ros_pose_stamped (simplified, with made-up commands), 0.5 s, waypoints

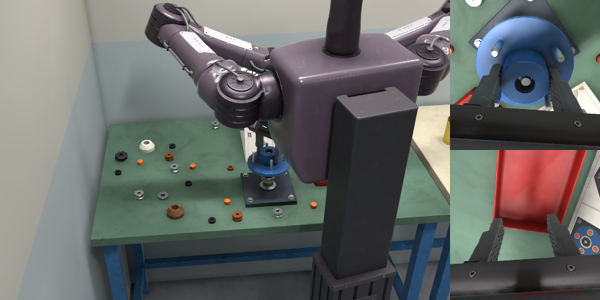R 294 -198 112, 0 0 -100, 100 5 0, 51. L 298 60 132, 0 0 -100, 84 54 0, 53. Base. Camera -929 546 1047, 79 -23 -56, -29 -96 -2
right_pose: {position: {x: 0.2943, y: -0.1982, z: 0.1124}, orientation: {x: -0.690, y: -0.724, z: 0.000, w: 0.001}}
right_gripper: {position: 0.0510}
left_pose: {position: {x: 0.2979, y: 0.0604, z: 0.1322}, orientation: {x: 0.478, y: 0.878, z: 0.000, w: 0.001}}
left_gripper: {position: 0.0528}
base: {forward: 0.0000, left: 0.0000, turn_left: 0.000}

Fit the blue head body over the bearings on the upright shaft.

right_pose: {position: {x: 0.2941, y: -0.1984, z: 0.1122}, orientation: {x: -0.690, y: -0.724, z: 0.000, w: 0.000}}
left_pose: {position: {x: 0.2996, y: 0.0605, z: 0.1021}, orientation: {x: 0.478, y: 0.878, z: 0.000, w: 0.002}}
left_gripper: {position: 0.0428}
base: {forward: -0.0001, left: 0.0001, turn_left: 0.000}
